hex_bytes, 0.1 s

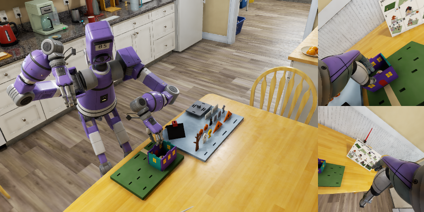R -416 614 1025, 0 100 0, 43 0 -90, 96, tips 15 -12 123, 21 106 124, 4 106 125, -13 107 122. L -70 981 1127, 7 100 -6, -75 9 65, 18, tips 14 -30 124, 23 -63 125, 7 -64 125, -10 -42 58. Base. Camera 1111, -3 55 83, 100 5 0

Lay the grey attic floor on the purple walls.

80080080080080080000080080080080080080080080080080080080073181D7AE80581389CADD8008008008057F380080080080080180C82A800800800
